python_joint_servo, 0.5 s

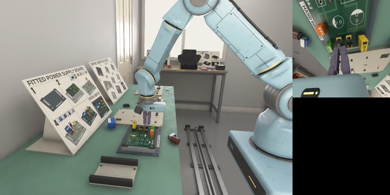R joints 5 40 -14 113 10 34 50, 518 -123 58, 0 0 -100, 100 0 0, 5. Torso joints 583. Camera 433 580 383, 12 -95 -29, -99 -13 2
arm.servo_j([0.081, 0.702, -0.244, 1.963, 0.173, 0.589, 0.867])
arm.gripper.move(0.005)
torso.move(0.583)

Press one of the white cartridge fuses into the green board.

arm.servo_j([0.085, 0.726, -0.236, 1.958, 0.183, 0.576, 0.867])
arm.gripper.move(0.000)
